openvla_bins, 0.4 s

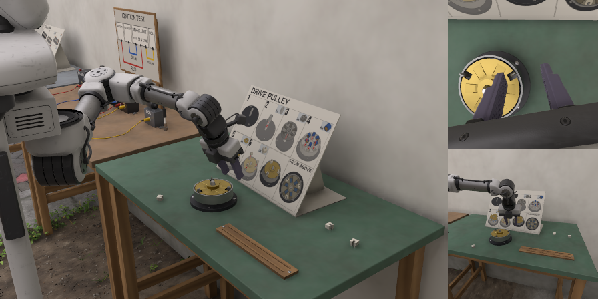R 22 63 1386, 32 72 61, 72 24 -65, 44. Base. Camera 676, -4 -93 -37

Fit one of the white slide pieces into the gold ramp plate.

187 142 86 128 127 128 79 128 128 128
